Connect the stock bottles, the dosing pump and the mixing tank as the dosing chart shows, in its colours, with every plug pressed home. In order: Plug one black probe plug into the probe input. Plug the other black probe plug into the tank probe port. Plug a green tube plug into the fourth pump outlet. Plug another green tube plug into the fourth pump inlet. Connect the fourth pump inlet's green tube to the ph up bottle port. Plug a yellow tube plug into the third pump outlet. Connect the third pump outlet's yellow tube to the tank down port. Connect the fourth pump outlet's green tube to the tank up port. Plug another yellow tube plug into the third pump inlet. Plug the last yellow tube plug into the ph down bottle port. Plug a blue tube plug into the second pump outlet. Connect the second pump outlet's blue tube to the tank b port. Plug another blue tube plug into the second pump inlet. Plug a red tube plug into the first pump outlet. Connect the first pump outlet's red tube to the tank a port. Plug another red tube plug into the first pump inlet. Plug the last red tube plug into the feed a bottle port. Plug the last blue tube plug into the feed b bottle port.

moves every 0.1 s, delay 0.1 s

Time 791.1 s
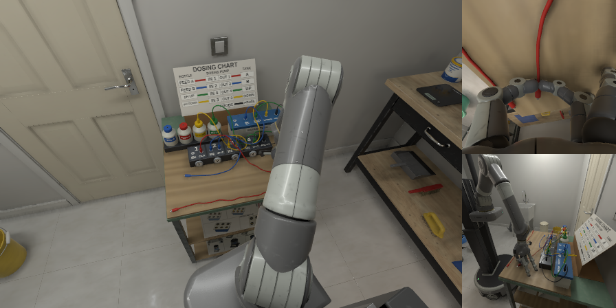C550 R559719407515599498520499598000t500487658i530614665m500509660r470607670e542567356 E472550

R497486500t500511494i500492505r500497502
R496487501t500511493m500482488
R497492501i500496502m500481488r500497501
R498497500t500512492i500495503m500481487r500497501
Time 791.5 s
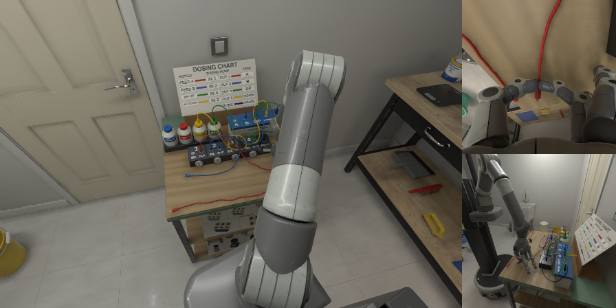C550 R558714407515599497520499598000t500488658i530606670m500508660r470604672e541563354 E472550

Ri500495503m500480487r500498501
Rt500513492m500479486r500498501
Ri500497502
Rt500514491i500497501m500478485r500497502
R500499500i500497501m500477484
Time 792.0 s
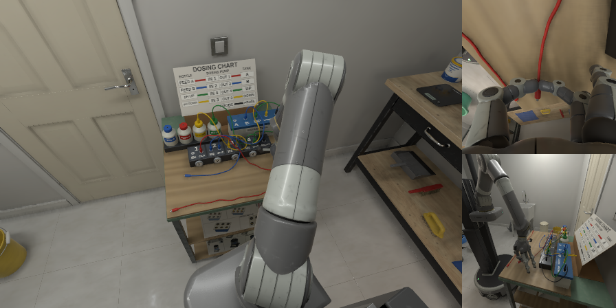C550 R558714407515599497520500598000t500488658i530601674m500508660r470601673e540563354 E472550

R499497501499501500500t500515490r500497502
R497494503499503500500i500498501m500476483r500497501e501499499
R493484509500508500500t500516490i500497501m500475482r500497501e498494496
R490472515501514501500r500497501
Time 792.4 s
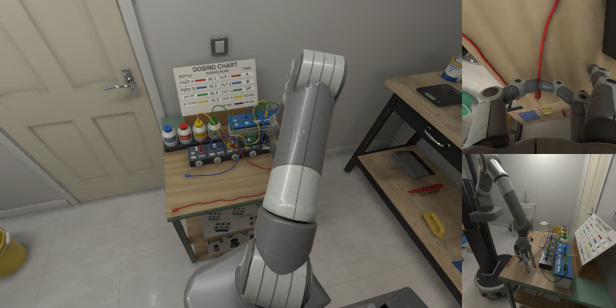C550 R557712408515599496524501597000t500488658i530598675m500508661r470597675e541563354 E472550

R485458521501520504500i500498501
R482448524502524507500i500499501
R481442526506527511500
R480440526510528514500
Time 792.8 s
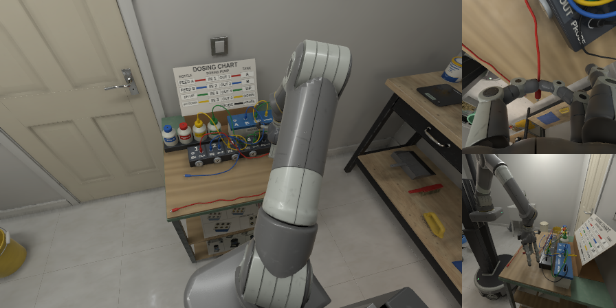C550 R550692417506600496553500585000t500488658i530596676m500508661r470595676e539557349 E472550

R481444525513527516500t500516489
R480451525515527516500i500499500
R480464526517528514500
R479477526519528512500
